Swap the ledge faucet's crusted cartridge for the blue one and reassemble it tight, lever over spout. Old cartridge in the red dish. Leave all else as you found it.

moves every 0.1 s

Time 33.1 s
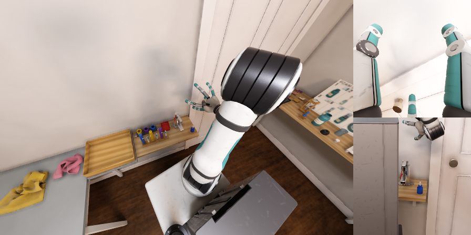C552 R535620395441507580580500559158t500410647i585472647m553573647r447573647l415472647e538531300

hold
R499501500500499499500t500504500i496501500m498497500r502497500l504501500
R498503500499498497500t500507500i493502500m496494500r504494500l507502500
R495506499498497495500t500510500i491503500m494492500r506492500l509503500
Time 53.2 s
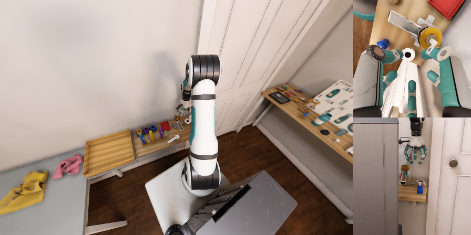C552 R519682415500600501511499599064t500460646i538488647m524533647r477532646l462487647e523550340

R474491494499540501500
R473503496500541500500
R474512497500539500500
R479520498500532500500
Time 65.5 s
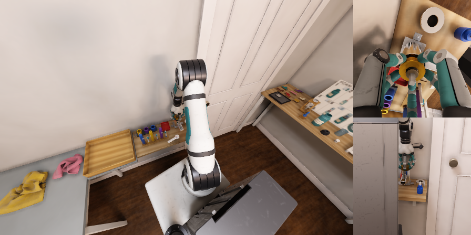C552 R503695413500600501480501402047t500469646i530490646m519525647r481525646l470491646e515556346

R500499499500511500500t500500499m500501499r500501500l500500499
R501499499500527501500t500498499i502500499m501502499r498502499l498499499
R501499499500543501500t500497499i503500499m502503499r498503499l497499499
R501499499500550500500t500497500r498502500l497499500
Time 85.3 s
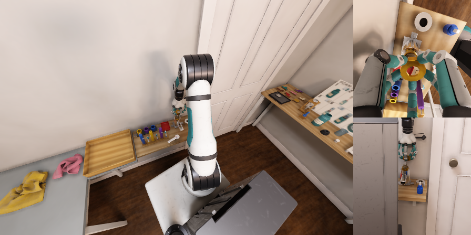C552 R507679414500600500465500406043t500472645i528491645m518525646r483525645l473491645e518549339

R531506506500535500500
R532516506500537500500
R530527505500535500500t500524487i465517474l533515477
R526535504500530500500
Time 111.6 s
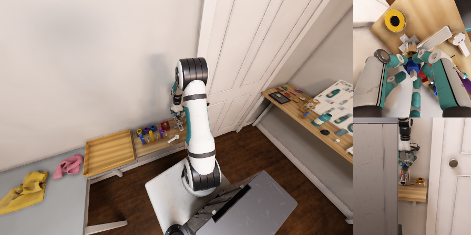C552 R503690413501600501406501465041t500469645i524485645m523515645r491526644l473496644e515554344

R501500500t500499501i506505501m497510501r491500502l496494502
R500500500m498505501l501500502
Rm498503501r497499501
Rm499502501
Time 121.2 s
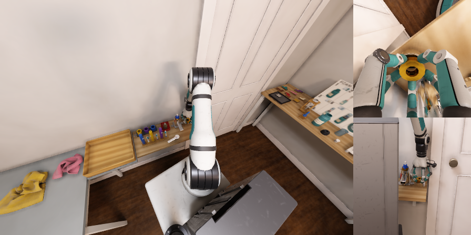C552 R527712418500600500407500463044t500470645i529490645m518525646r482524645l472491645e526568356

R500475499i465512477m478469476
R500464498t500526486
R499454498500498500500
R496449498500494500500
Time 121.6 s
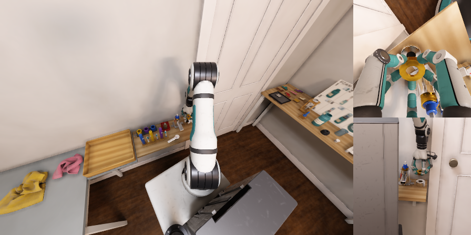C552 R526700418500600500407500463043t500471646i528490645m517524646r482523645l472491645e526559349

R489450497500486500500
R482454496500477500500
R476460494500469500500
R472468493499464500500
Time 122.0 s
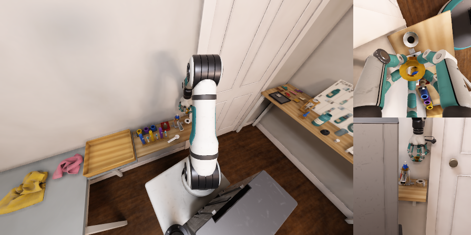C552 R519677417500600501425501434043t500471646i528490645m517525646r482523645l472491645e523549339

R470478493499461500500
R470488494500461500500m480468477r521472479l533510479
R474500494500466501500
R480511495500474501500
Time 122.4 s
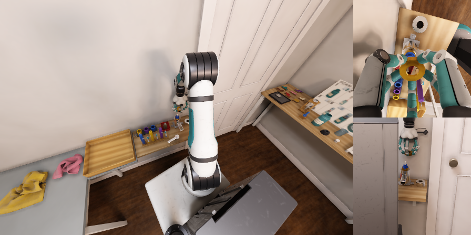C552 R506672414500600500472500404043t500471646i528490645m517524646r483523645l472491645e519546335

R488523497500483500500
R494529498500491500500
R498528499500496501500
R500523499
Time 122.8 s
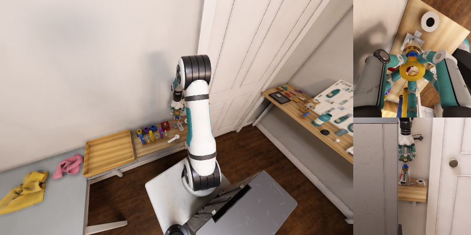C552 R502684413500600500489500401043t500471646i528490645m517524646r483523645l472491645e516551340

R501518499
R501514499
R500511499
R500509500
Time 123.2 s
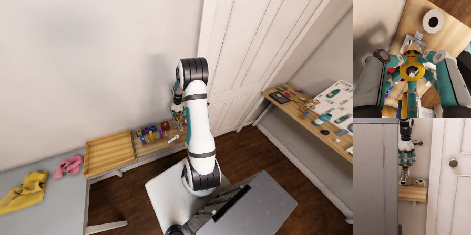C552 R502691413499600500489500401043t500471646i528490645m517524646r483523645l473491645e515554344

R501506500
R501505499t500526485i466514477m480468476l533509479
R501505499
R500505499
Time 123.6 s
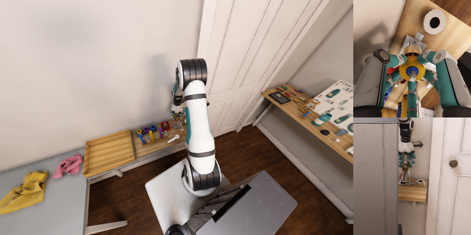C552 R502693414499600500489500401043t500471645i528490645m517524646r482523645l472491645e515555345

Ri467513478
R500501499
hold
hold
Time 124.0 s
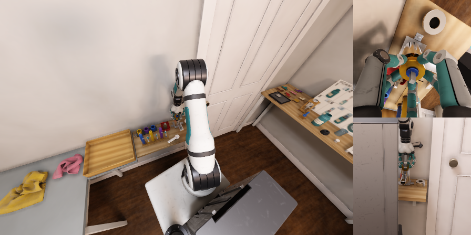C552 R502694414500600500489500401043t500471645i528491644m517525646r482523645l472491645e515556346

R500501499500504501500t500529483i463514475m478464471r525469474l538510474
R500501499500509501500t500530481i462514473m478463469r526468472l539510472
R500501499500517501500
R500501499500526501500l539510473
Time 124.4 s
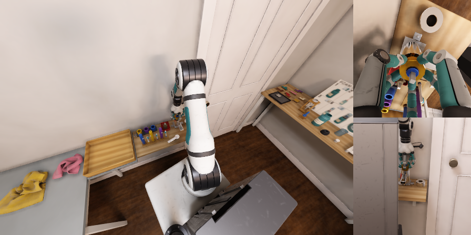C552 R503694414501600500475501403043t500471645i528491644m517524645r482523645l472491645e515556346

R500501499500537501500l539510472
R500501499500547501500t500531480i461515471m477462467r526467470l540510471
R500501499500552501500m476462467
R500501499501553501500l541510471
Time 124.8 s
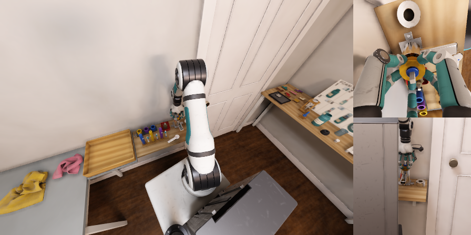C552 R502694414501600500422501438043t500471645i528491644m517524645r483524645l472492645e515556346

R500500499501553501500
R500500499501552501500
R500501499501552501500
R500501499501553501500
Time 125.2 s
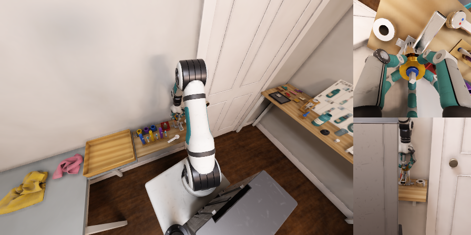C552 R503694414501600500401501512042t500471645i528491644m517524645r483524645l472492645e515556346

R500500499501553501500
R500500499501552501500t500531481i461515472m477462467r525467471l540509471
R499501499501552500500
R499500499501553500500
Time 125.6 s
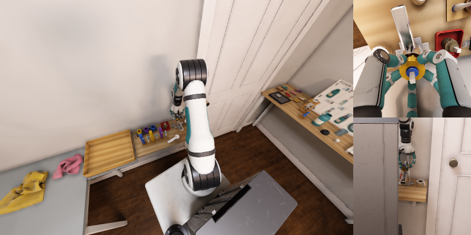C552 R503694414500600500431500572042t500471645i528491644m517524645r483523645l472492645e515556346

R499500499500553500500i462515473m477462468
R500500499500553500500
R500500499501553500500
R499500499501552499500
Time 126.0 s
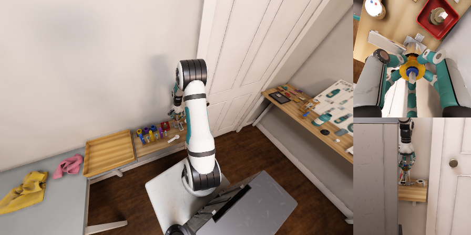C552 R502694413499600500513500599042t500471645i528491644m517524645r482523645l472491645e515556346

R499500500500552499500t500530481i463515474r525468472l540508472
R500500500500553500500
R500500500500549500500
R500500500500532500500t500531481i462516473
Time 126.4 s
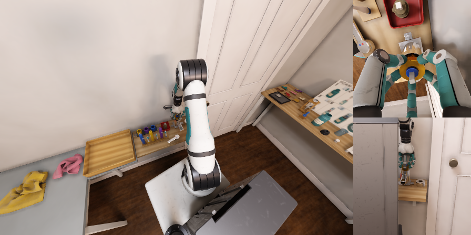C552 R502694414499600500578500563042t500471645i528491644m517524645r482523645l472491645e515556346

R500500500500515499500
hold
hold
R501499499500500500500
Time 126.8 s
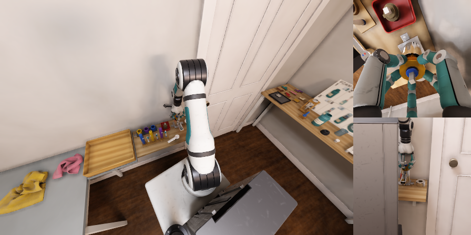C552 R503694414500600501585500552042t500471645i528491644m517525645r482523645l472491645e515556346

hold
hold
hold
hold
R501499499500500500500i462515474m478461467
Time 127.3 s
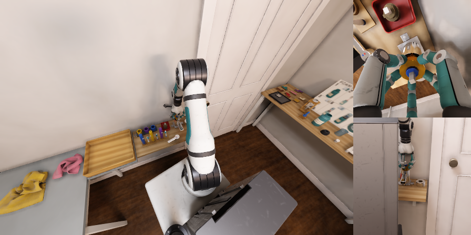C552 R503694413500600501585500552042t500471645i528491644m517525645r482523645l472491645e515556345

hold
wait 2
R500500500t500521489i473511485m484473482r518478484l528506484
R500500500499500500500t500505498i493503497m496492497r505494497l507502497
R500500500499499500500t500499500i500500501m500500501r500500501l500500501
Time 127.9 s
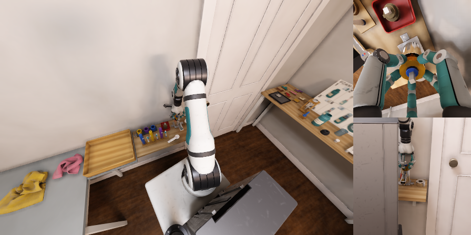C552 R503694414499600501585500552044t500470646i529490645m517525646r482524645l471491646e515556346

R500501500499498499500m501500500r500501500l500499500
R500501499499495499500t500500499i501500500m501500500
R500500499500489500500t500500499m501500499r500500499l500500499
R500500500500473500500t500497500i502499499m502502499r499502499l498500499
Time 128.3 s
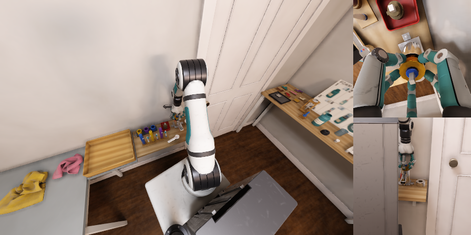C552 R503694413500600500577500564048t500468645i531490646m519527646r480525646l470489646e515556346

R500499500500457500500t500497500i502499499l497500499
R500499499500450500500
R501499499500448500500t500500499l499500500
R501499499500448500500t500501500
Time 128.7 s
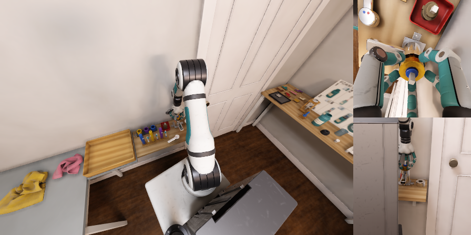C552 R503694413500600500512500599052t500466645i532489645m520528645r480527645l468489645e515556346

R500499500500448500500t500499501i501500501m501501501r499502501l499499501
R500499499500448500500t500498501i502499501l498499501
R500499499500448500500t500497501m501501501r499502501
R501499499500449500500i502499501r499502501
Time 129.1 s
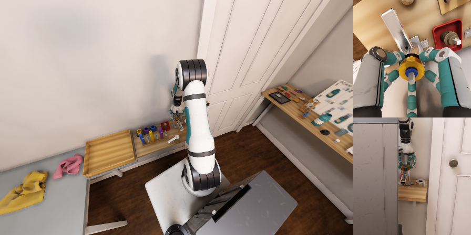C552 R502694413500600500438500578056t500464646i534489646m521530646r479529646l466489646e515556346

R501499499501449500500m501500500l499500500
R501500499501448500500i501500501
R500499500500448500500
R500499500500448500500
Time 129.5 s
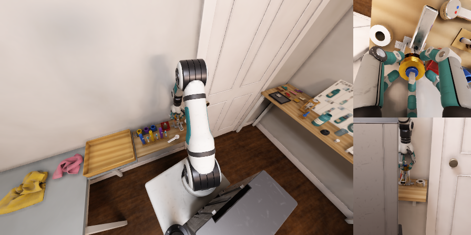C552 R502694414500600500401500512057t500463646i535488647m522529646r478530647l465489646e515556346

R501499499500448500500
R501499499500448500500
R500499499501448500500
R500500499501449500500
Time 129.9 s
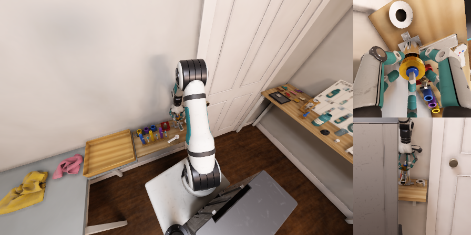C552 R502694413499600500422500438057t500463646i535489647m522529646r478530647l465489646e515556346

R501499499500449499500
R501499499500450499500
R500499499500457500500
R500499499500467501500
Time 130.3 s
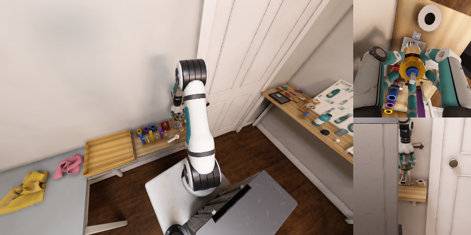C552 R502694413500600500474500404057t500463646i535489647m522529646r478530647l465489646e515556346

R501499500500482500500
hold
hold
hold
R500500498t500503500i496501500m498497500r502497500l503501500
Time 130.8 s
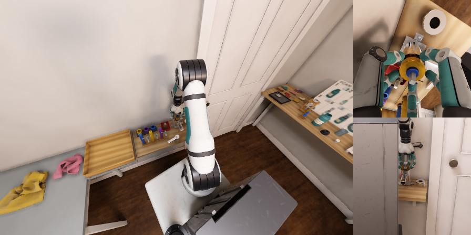C552 R503694413500600500489500401057t500463646i535489647m522529646r478530647l465489646e515556346

Rt500504500i495502500m497496500r503496500l504501500
R500499499500501501500i495502500
R500499499500503501500t500504500i496502500m497496500r503496500l504501500
R501499499501505500500t500505498i491503496m495493497r505493497l508503497
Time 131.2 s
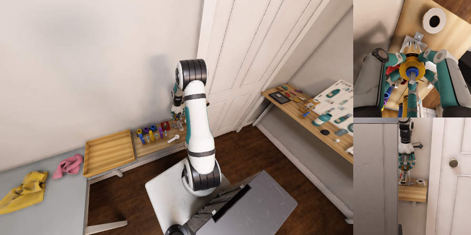C552 R502694413500600500486500401048t500468646i531490647m519526647r481525647l470490646e515556346

R501499499500510500500t500520491i471509484m483477485r517477485l527509486
R500499499500527500500t500531481i457514468m474465469r526465469l541513470
R500498499500544500500t500535477i454516462m472462463r527463463l544514464
R500498499500550500500r526463464
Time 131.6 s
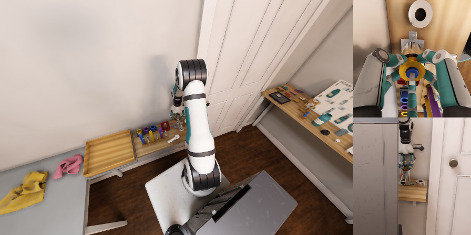C552 R502695413500600500442500419042t500470645i528490646m517524645r483523645l473491645e515556346

R500498499500552500500t500533478l543513465
R500497499500552500500i456516463l542513466
R500497498500552501500m474462464
R500497498500552501500
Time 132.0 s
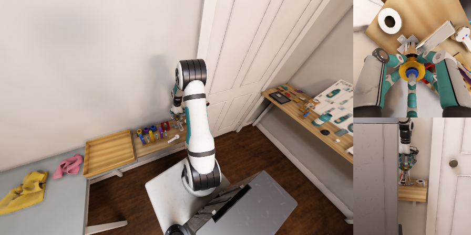C552 R502695413500600501401500484042t500470645i528490645m516524645r483523645l472491645e515556346

R500497498500552500500
R500497498500552500500
R500497498500552501500
R500497498500552501500
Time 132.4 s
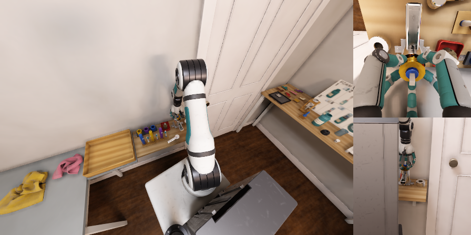C552 R503695413500600501419499558042t500471644i528490645m516524645r483523645l472491645e515556346

R500497498500552500500
R500497498500552500500
R500497498500552501500
R500497498500552501500
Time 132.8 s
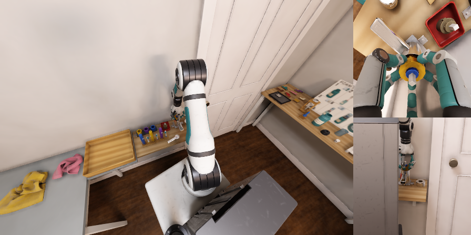C552 R503695413500600500484499599042t500471644i528491645m516524645r483523645l473491645e515556346

R499497498500552500500t500532479i456516463m475461464
R499497498500552500500
R499497498500552501500
R499497499500550501500
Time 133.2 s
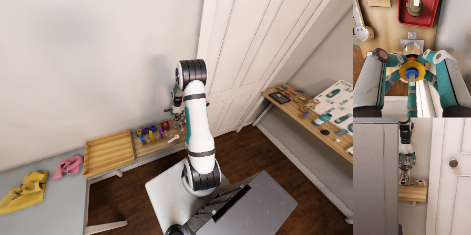C552 R503695413500600500559500581042t500471644i528491645m517524645r483523645l473491645e515556346

R499497499500543500500
R499497499500533500500
R499497499500518500500
hold
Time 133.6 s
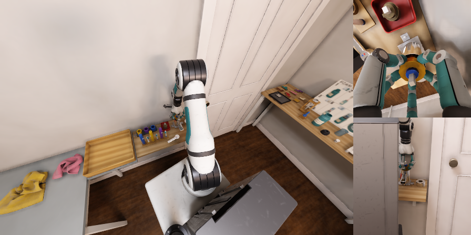C552 R503695413500600500586500552042t500471644i528491645m517524645r483523645l473491645e515556346

hold
R500499499500500500500m476460464
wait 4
R500499499500500500500
hold
Ri456517463
hold
Rt500522488i468513480m482471480r519473480l531509481
R500498499500499500500t500506498i491503497m495492497r505493497l508502497
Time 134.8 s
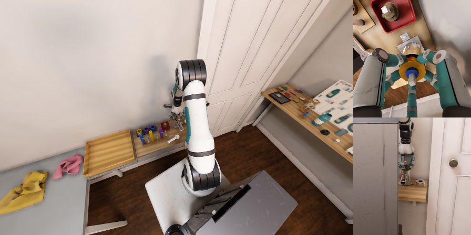C552 R503695413500600500586500551043t500470645i528490646m517524645r483523645l472491645e515557346

R499497499500498500500t500499500i500500501m500500501r500500501l500500501
Ri500500499m501500500r500501500l499500500
R500498499500497501500t500499499i500500499
R500499499501494501500i500499499m500499499r500499499
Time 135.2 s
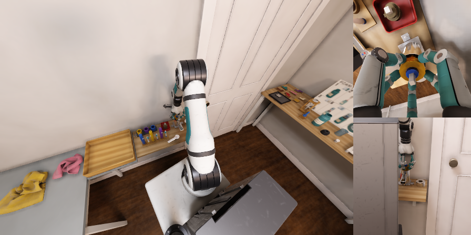C552 R502695413500600500584500555048t500468645i531490646m518527646r481526646l470491646e515556346

R500499499501487500500t500498500i501499500m501500499r500500499l499499499
R500499499500470500500
R500499499500455500500l499500499
R500499499500449500500t500501500r501500499
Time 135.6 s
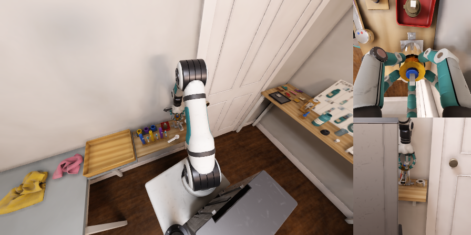C552 R502695413500600500546500589050t500467645i531489646m519527646r480527646l469490645e515556346

R500499499500448500500
R501499499500448500500r502499499
R501499500500448500500
R500499500501448500500
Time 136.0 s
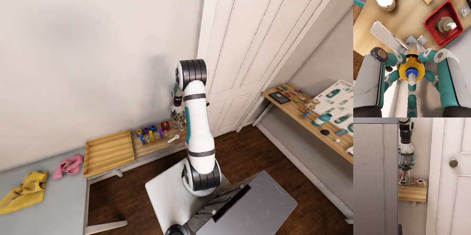C552 R502695413499600500469500595049t500468645i531489646m519527645r481527645l468490644e515556346

R500499499501448500500l501500500
R500499499500448499500
R500499499500448499500l501501501
R500499499500448500500
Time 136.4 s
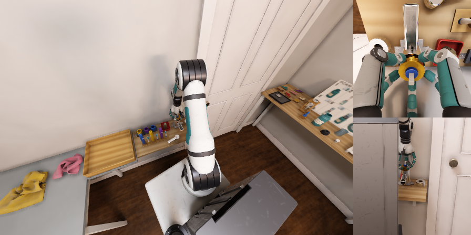C552 R502695413500600500411500545049t500467645i531489646m519527645r481526645l468489645e515556346

R501499499500449500500r501499500l502501500
R501499499500449500500r500499500
R500499499500448500500l502501499
R500499499500448500500
